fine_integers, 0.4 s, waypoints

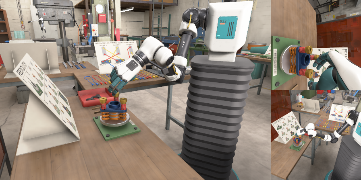R 543 -385 140, -2 -62 -79, 100 -3 0, 39, tips 15 19 124, 23 74 125, 6 74 125, -10 40 66, -22 39 60. Base. Camera 1135 -44 373, -87 -38 -33, -40 92 1
54324,-38536,14035,18691,18150,-6465,3942,1503,1945,12429,2339,7382,12510,598,7393,12511,-964,4039,6572,-2163,3866,5951,0,0,0

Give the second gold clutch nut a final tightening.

54354,-38568,15100,18692,18148,-6473,3915,1466,1913,12427,2342,7402,12569,594,7386,12515,-966,4042,6588,-2083,3882,5886,1,1,-1
